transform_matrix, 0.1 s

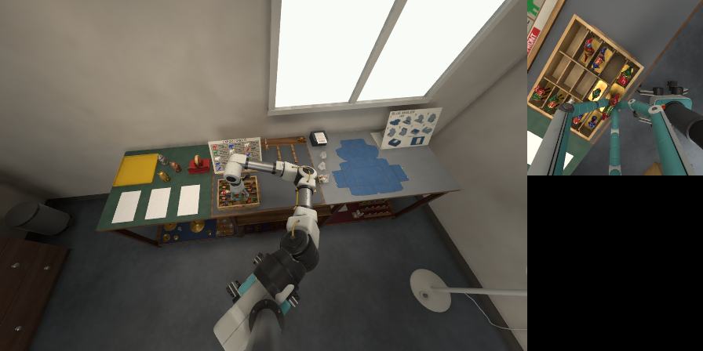R 469 -270 140, -1 -2 -100, -85 52 0, 8, tips 0 -19 202, 6 3 199, -6 3 199. Base. Head -44 58. Camera 42 -58 1141, 38 -36 -85, -69 -72 0
matrix: -0.525 -0.851 -0.012 0.469 -0.851 0.525 -0.022 -0.270 0.025 -0.002 -1.000 0.140; gripper: 0.008; thumb: 0.000 -0.019 0.202; index: 0.006 0.003 0.199; middle: -0.006 0.003 0.199
base: 0.000 0.000 0.000
head: -0.765 1.013

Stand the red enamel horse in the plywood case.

matrix: -0.611 -0.791 -0.009 0.487 -0.791 0.611 -0.027 -0.249 0.027 -0.009 -1.000 0.123; gripper: 0.000; thumb: 0.000 -0.010 0.200; index: 0.004 -0.004 0.197; middle: -0.004 -0.003 0.198
head: -0.763 1.013
